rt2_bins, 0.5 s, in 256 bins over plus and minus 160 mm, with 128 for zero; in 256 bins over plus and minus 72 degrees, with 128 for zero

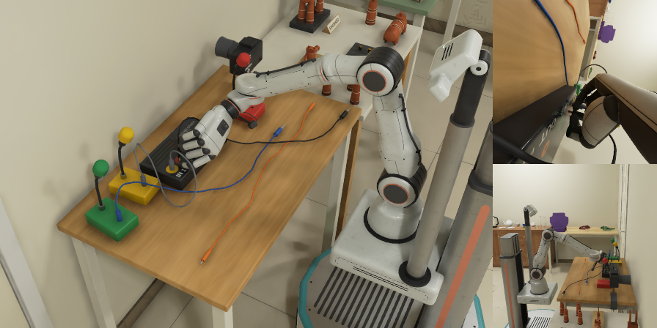R 670 229 61, 76 42 -49, -48 88 -1, 3, tips 23 48 155, 27 82 157, 9 64 89, -14 61 80, -31 59 72. Base. Camera -146 1281 1266, 35 -64 -69, -88 -48 0

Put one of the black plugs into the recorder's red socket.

0 130 130 155 128 128 128 236 129 126 128 127 132 127 127 127 141 128 124 137 128 125 136 128 128 128
